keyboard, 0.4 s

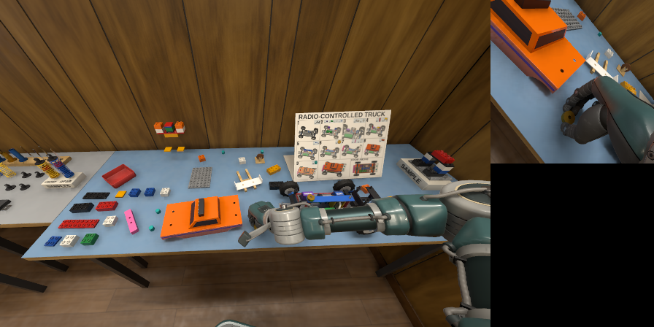R 38 555 283, -2 100 3, -40 -4 92, 18, tips 15 25 125, 25 56 126, 6 60 126, -10 41 66, -21 39 60. Base. Camera 1391, 0 67 74, 100 0 0

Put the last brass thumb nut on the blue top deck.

> r8 w1 x17 thumb 1 13 -4 index -1 -6 -2 middle 0 -7 -2 ring 0 0 -5 little 1 2 -5
